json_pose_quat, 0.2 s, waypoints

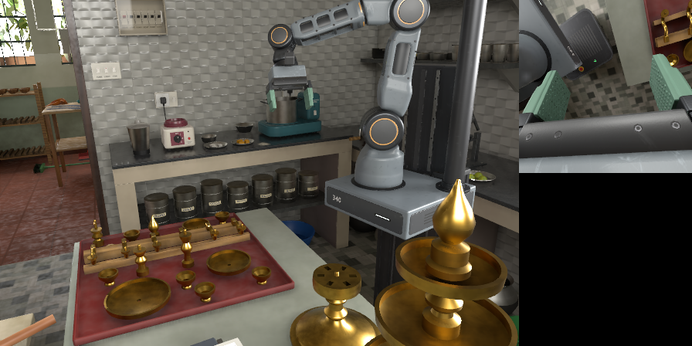R 294 -119 364, 15 39 -91, 94 -35 0, 94. Base. Camera 984 765 528, -52 -80 -31, -83 56 -3
{"arm": {"position": [0.294, -0.119, 0.364], "rotation": [0.122, -0.801, -0.558, -0.178], "gripper": 0.094}, "base": [0.000, 0.000, 0.000]}

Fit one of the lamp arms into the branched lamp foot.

{"arm": {"position": [0.296, -0.120, 0.363], "rotation": [0.123, -0.801, -0.558, -0.176]}, "base": [0.075, -0.008, -0.213]}
